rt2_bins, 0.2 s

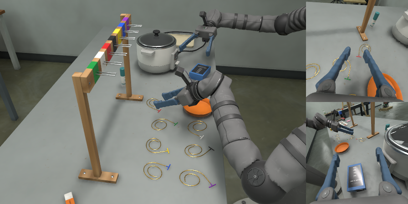R 561 -295 137, 21 92 -33, 97 -24 -8, 124. L 604 62 77, 80 -22 -57, -24 -97 3, 45. Camera 363 842 668, 27 -76 -59, -94 -33 -1

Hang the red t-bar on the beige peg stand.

0 128 128 128 128 128 128 0 134 123 116 131 129 129 162
